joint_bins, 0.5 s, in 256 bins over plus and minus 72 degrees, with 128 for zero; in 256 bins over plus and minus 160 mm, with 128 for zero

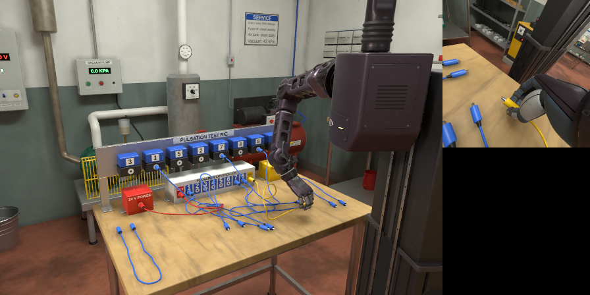R joints 47 79 -120 111 -88 44 78, 78 -318 873, -20 -20 -96, -60 80 -4, 9, tips 13 27 104, 18 50 105, 4 49 105, -10 54 102, -23 45 92. Torso joints 834. Base. Camera 436 759 1414, -4 -96 -28, -100 4 0

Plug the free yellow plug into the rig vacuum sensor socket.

136 126 130 154 70 160 134 0 128 128 128 128 128 128 128 128 128 128 127 128 128 128 128 128 128 128 128
